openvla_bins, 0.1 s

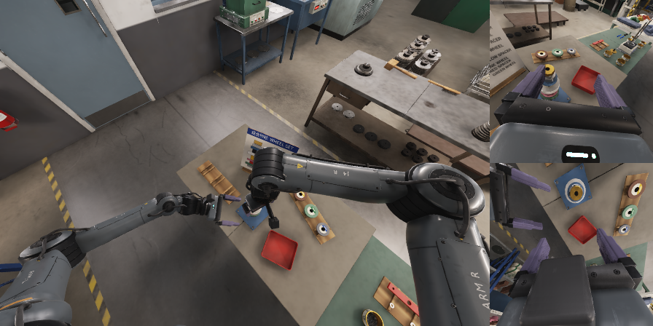R 53 158 605, 0 49 87, 87 -42 24, 94. L -34 210 708, 94 21 27, -6 87 -49, 94. Base. Camera 998, 0 -49 -87

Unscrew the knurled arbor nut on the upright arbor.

128 128 128 128 128 128 255 128 128 128 128 128 128 255 132 108 141
